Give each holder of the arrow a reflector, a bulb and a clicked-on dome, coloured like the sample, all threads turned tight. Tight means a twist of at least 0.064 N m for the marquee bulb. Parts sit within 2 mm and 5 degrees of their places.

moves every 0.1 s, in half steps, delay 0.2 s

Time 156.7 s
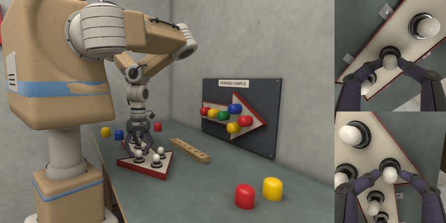C508 R472569446500600500405500470031t500476646i500524647e509466427 L465569487500600500467500405020t500519646i500482646e432462509

R497502499500504500500t500505500i500495500
R497502499500506500500
R497502499500506500500t500505500i500495500
R499502498500514500500t500501500i500494500
R499502498500550500500i500495500
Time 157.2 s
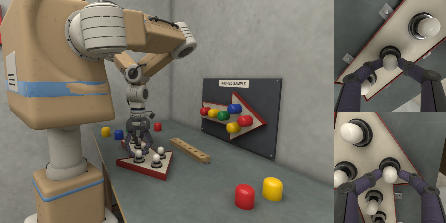C508 R472569446500600500404500471025t500479646i500521647e509466427 L465569487500600500467500405020t500519646i500482646e432462509

R499502498500590500500t500503499i500497499
R499502498500610500500t500508498i500492497
R499502498500616500500t500512496i500486494
R497502499500616500500t500512495i500484493e507520493
R497502499500618500500t500512495i500483493
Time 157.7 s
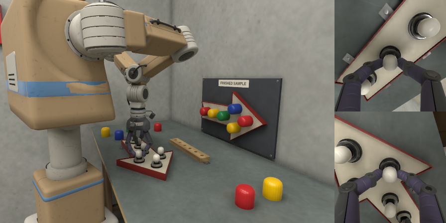C508 R472570446500600500403500525022t500480646i500518647e511470426 L465569487500600500467500405020t500519646i500482646e432462509

R497502499500616500500t500512496e505516497 L499502498
R499500498500608500500
R500500500500572500500
R503500501500530500500
hold
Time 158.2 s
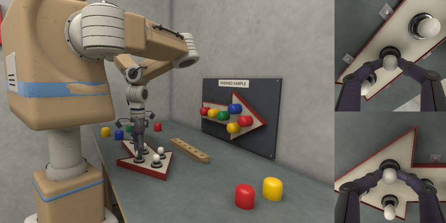C508 R471570446500600500471500596019t500481646i500517646e513475425 L465569487500600500467500405020t500518645i500482646e432462509

hold
Rt500509497i500488496 Lt500492497i500511496
R499500498500502500500t500503499i500496499 L499500498499502498500t500497499i500504499
R499498498t500499500i500501500 L499498498t500501500i500499500
R499494498t500497500i500503500 L500494500t500503500i500497500
R499484498t500495500i500505500 L500484500t500505500i500495500
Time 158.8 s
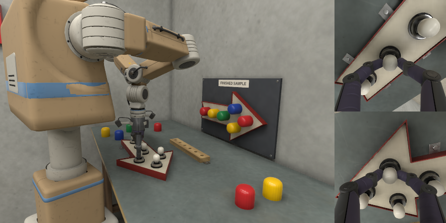C508 R472570446500600500484500599020t500481646i500518646e513476424 L465569487500600500467500406021t500519646i500481646e432462510

R505472497500496500500t500483499i500517499 L495470503500496500500t500518500i500483500
R533462493500480500500t500476500i500526500 L476460522500470500500t500526500i500475500
R567460486499462498500i500522500 L456458546500440500500t500521500i500479500
R598472479499450498500e562456433 L436472571500420500500t500511500
R615488473500446500500e562464419 L424490586499414503500
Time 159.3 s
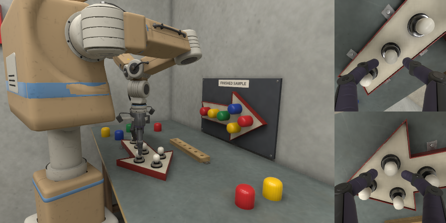C508 R475564445500600500479500598050t500465646i500532647e516471422 L464563489501600500474500403051t500535646i500467647e429457512

R618498466500444500500e560478411 L417500590499410503500
R621500460500440500500e552486406 L415502594501402502500
R619500456499436498500e542486412 L415502591500400500500e395516566
R618500452501434497500e532484416 L415502591500400500500e388524558
R615500449501434497500 L418502591501400502500
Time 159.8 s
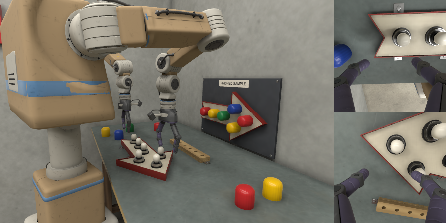C508 R507560437499600500431499573074t500454646i500545647e533462396 L443560514501600500559500419075t500546646i500455647e402456536

R613502443499434498500 L418502591501398502500
R612502442499432498500 L418502591500400500500e392526523
R612502437501430497500e510508430 L415502594500402500500e394528515
R610500434501432497500e509518431 L415504591499406503500
R605502430499434498500e505516447 L424508583501412502500
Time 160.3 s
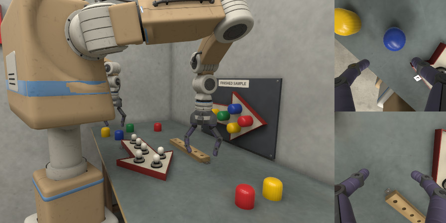C508 R537560423499600500402499521075t500454646i500545647e538461376 L421560538501600499600499498075t500546646i500455647e372463544

R605502427499434498500e502512461 L442520565501416502500
R604502425501436497500e500514467 L460530542501424502500
R600506426501440497500e501520478 L483524518501456502500
R594510427499442498500e503526493 L493510504502484499500
R571518444499446498500e503530508 L499502498502498499500
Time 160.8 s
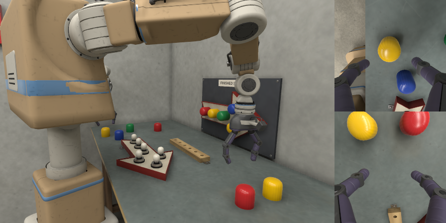C508 R565560404499600501407499464075t500454646i500545647e538465365 L406564555500600499575501566075t500546646i500455647e362467544

R547526461500452496500e501526509
R522520482500468496500
R506508494
hold
hold
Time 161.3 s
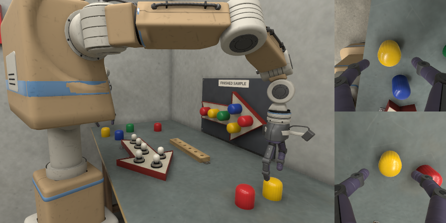C508 R579564393500600500427500432075t500454646i500545647e539470366 L406565555500600500573500568075t500546646i500455647e361467544

hold
hold
R497522499t500504500i500495500 L499520498t500495500i500505500
R498542501 L499538498
R498546501t500504500i500495500 L499544498t500495500i500505500
R498538501500500500500t500504500i500495500 L497538499t500495500i500505500e506532501
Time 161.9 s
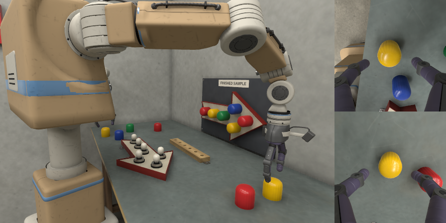C508 R579567393500600500427500432071t500456646i500544647e539472367 L406567555500600500573500568071t500544646i500457647e362469544

R497526499t500504500i500495500 L496528498t500495500i500505500
R499516498t500505500i500495500 L496518498t500495500i500505500
R499508498t500505500i500495500 Lt500495500i500505500
Rt500505500i500495500 Lt500495500i500505500
Rt500505500i500495500 Lt500495500i500505500
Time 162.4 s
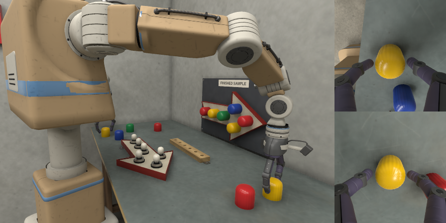C508 R579574394500600500427500432059t500461646i500537647e538476369 L406574555500600500573500568058t500537646i500463647e363473544

Rt500505500i500495500 Lt500495500i500505500
Rt500506500i500495500 Lt500498500i500501500
Rt500507498i500490498 Lt500487496i500519495
Rt500520494i500470490 Lt500474491i500538485
Rt500532487i500454478 Lt500464484i500550474
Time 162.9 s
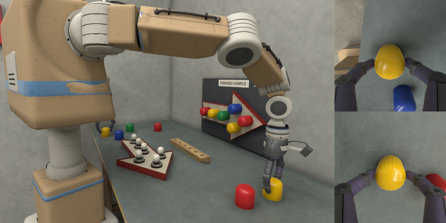C508 R579575394500600500427500432048t500468647i500533647e538476369 L406575555500600500573500568048t500532646i500467647e363473544

R497498499t500535485i500450474 L499500498t500466485
R497488499t500536485i500450474 L499490498t500465485i500550474
R497472499t500535485 L501472497
R492442503 L508440490
R483418511 L518416477
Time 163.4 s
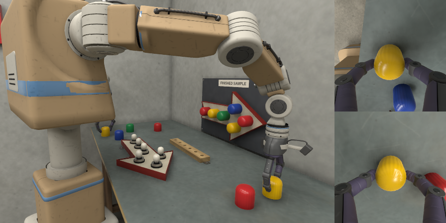C508 R579572394500600500427500432044t500470645i500531646e539475368 L406572555500600500573500568044t500529645i500469646e362472544

R458416531 L540416451
R433430551 L563432427
R414458563499500503500 L579460411e583474500
R404482569 L583484403e603472495
R396496572 L587496398e616478486
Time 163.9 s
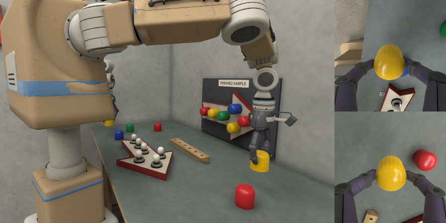C508 R567554403501600500427500432044t500470645i500531646e538464363 L418554541501600500573499568044t500529645i500469646e370464544

R394500569 L586500399e614490478
R392502565e497488549 L584502400e615498468
R391502563e497484559 L584502400
R390500562e493488568 L586500399
R388502558 L586502399e607500438
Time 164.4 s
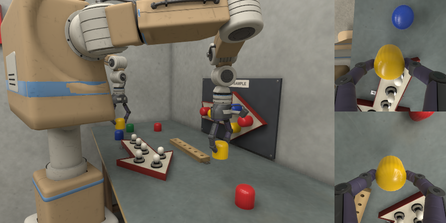C508 R543553420501600500427500432044t500470645i500531646e538463370 L439553517500600500573500568044t500529645i500469646e394460540

R385502553 L586504399e607492421
R385500551e480492581 L581504407
R383500547e469488590 L565512424
R383500543e464490589 L546516445
R381500539 L522512472
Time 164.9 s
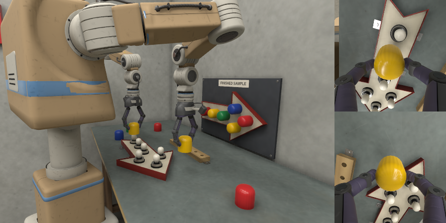C508 R514553434500600500427500432044t500470645i500531646e535460390 L461554492500600500573500568044t500529645i500469646e422460523

R382502534
R380504530
R387506523 L497500499
R411510516
R435516510
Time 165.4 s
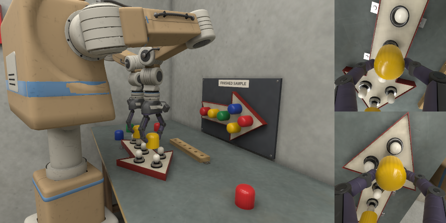C508 R483554444500600500427500432044t500470645i500531646e522460414 L466556487500600500573500568044t500529645i500469646e428462516

R467512504
hold
hold
hold
hold
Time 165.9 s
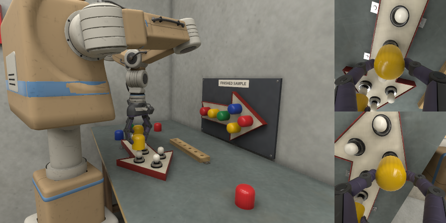C508 R472556446500600500427500432044t500470645i500531646e513463424 L466556487500600500573500568044t500529645i500469646e428462516

hold
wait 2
R502520499 L500518500
R502538499 L501536502
R499546498 L500548500
R499544498 L499546498
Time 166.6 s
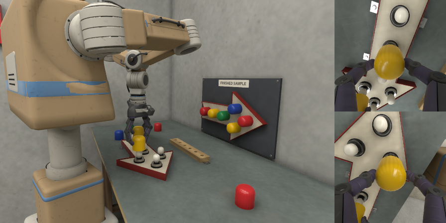C508 R472558446500600500427500432044t500470645i500531646e514464424 L466558487500600500573500568044t500529645i500469646e428463516

R499538498 L497536499
R499530498 L498528501
R497520499 L499520498
R497518499 L499518498
R500516500 L499516498
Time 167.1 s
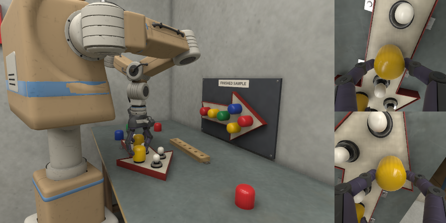C508 R472568446500600500427500432044t500470645i500531646e513473425 L466568488500600500573500568044t500529645i500469646e429471515

R499516498 L499516498
R499518498 L497518499
R499520498 L497522499
R501522497 L497524499
R501522497 L499524498
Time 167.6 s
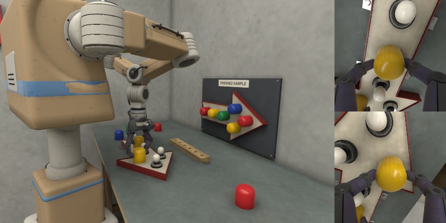C508 R472570446500600500427500432044t500471645i500531646e513475425 L466570488501600500573500568044t500529645i500469645e429472515

R499522498
Li500550476
R501516497e498504501 L498516497
R501508497e498500501 L498510497
R499502498e500498500 L499504498
R499498498e500496500 L498498497
